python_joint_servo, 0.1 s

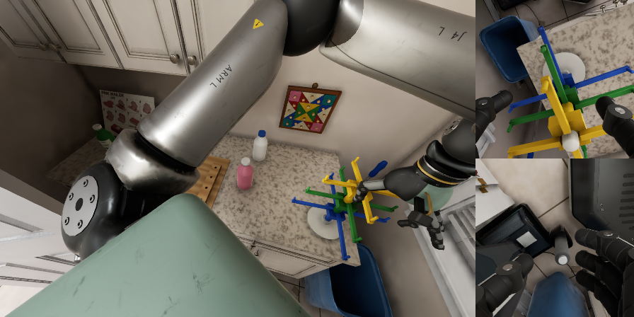R joints 12 29 -123 49 4 -17 27, 60 -327 558, -1 0 -100, 0 100 0, 40, tips 0 -30 145, 23 28 146, 0 28 146, -23 28 146. L joints 124 -1 -108 90 -70 33 97, 481 -81 1283, 1 -2 -100, -8 100 -2, 80, tips 0 50 145, 23 -102 130, 0 -48 147, -23 -102 129. Torso joints 939. Base. Head 45 48. Camera 109 53 1664, 47 47 -74, 70 -71 0
right.servo_j([0.210, 0.511, -2.147, 0.848, 0.078, -0.303, 0.472])
right.gripper.move(0.040)
right.move_thumb(0.000, -0.030, 0.145)
right.move_index(0.023, 0.028, 0.146)
right.move_middle(0.000, 0.028, 0.146)
right.move_ring(-0.023, 0.028, 0.146)
left.servo_j([2.159, -0.024, -1.878, 1.571, -1.220, 0.573, 1.697])
left.gripper.move(0.080)
left.move_thumb(0.000, 0.050, 0.145)
left.move_index(0.023, -0.102, 0.130)
left.move_middle(0.000, -0.048, 0.147)
left.move_ring(-0.023, -0.102, 0.129)
torso.move(0.939)
base.move(0.000, 0.000, 0.000)
head.move(0.780, 0.838)

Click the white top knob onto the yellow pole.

right.servo_j([0.209, 0.508, -2.146, 0.842, 0.077, -0.300, 0.473])
left.servo_j([2.185, -0.049, -1.805, 1.674, -1.219, 0.571, 2.007])
left.gripper.move(0.089)
left.move_thumb(0.000, 0.055, 0.145)
left.move_index(0.023, -0.102, 0.129)
left.move_middle(0.000, -0.053, 0.147)
torso.move(0.940)
head.move(0.778, 0.838)
